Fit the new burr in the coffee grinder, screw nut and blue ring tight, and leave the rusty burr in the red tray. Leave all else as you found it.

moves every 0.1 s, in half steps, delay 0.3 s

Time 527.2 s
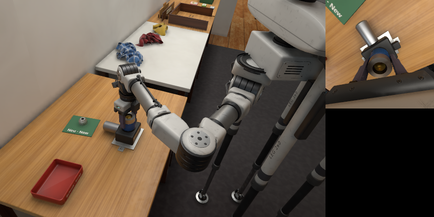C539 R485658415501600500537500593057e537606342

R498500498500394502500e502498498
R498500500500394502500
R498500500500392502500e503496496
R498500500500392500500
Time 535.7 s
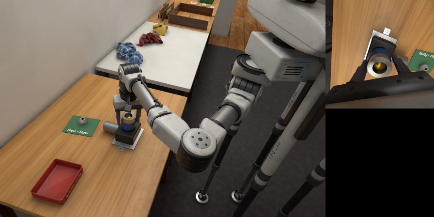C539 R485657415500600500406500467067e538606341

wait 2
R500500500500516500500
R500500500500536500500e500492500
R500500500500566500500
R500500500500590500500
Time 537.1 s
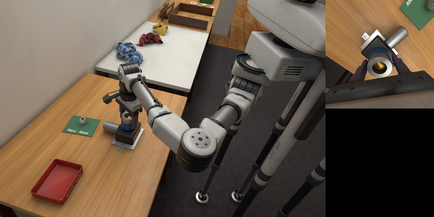C539 R485657415500600500437500578067e538606341

R500500500500606500500
R500500500500606500500e500498500
R500500500500606502500
R500500498498606502500
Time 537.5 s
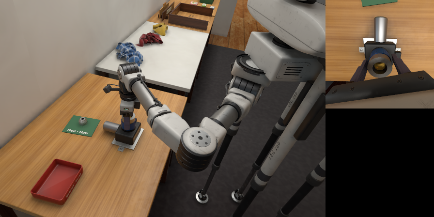C539 R485657415500600500520500598067e538606342

R500500500498606500500e500496498
R500500500500606500500
R500500500500606500500
R500500500500606500500e500498500
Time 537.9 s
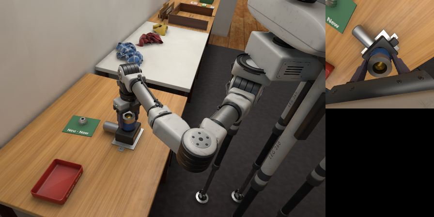C539 R485657414500600500577500563067e538606341

R500500500498606502500
R500500500498606502500
R500500500500606500500e500498500
R500500500500606500500
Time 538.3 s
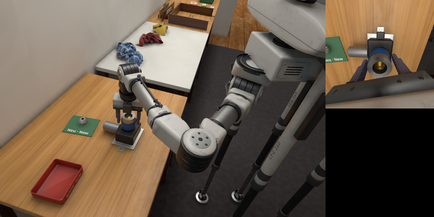C539 R485657415500600500600500491067e538606341

R500500500500606500500
R500500500500606500500e500502500
R500500500500606500500
R500500500500606502500e502496498
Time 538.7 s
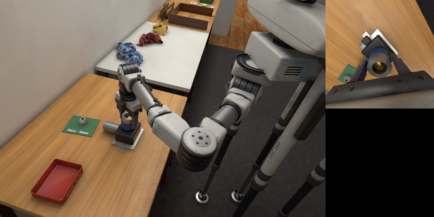C539 R485657414500600500564500423067e538605341

R500500500500606502500
R500500500498604500500
R500500500498592500500e498498502
R500500500500572500460
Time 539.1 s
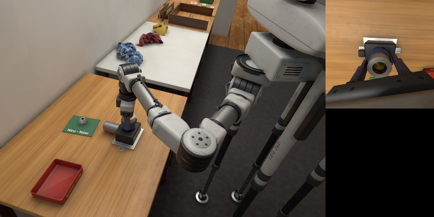C539 R485657415500600500482500402067e538606341

R500500500500542500460
R500500500500514500460
R500500500500476500500
R500500500500442500460e500498500
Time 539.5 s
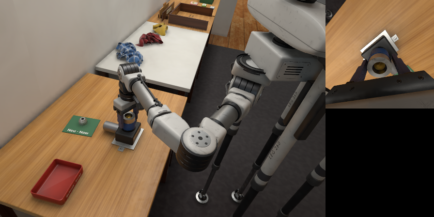C539 R485657415500600500432500427067e538605341

R500500500500412500490
R500500500502396500490e502496498
R500500500502390500490
R500500500502388500500
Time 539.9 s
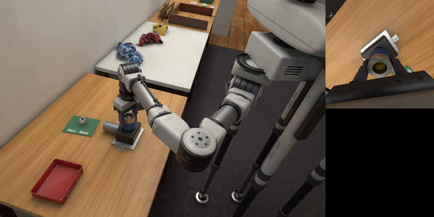C539 R485657415500600500449500414057e538606342

R500500500502388500500e502500498
R500500500502388500500
R500500500502388500500e502500498
R500500500502388500500
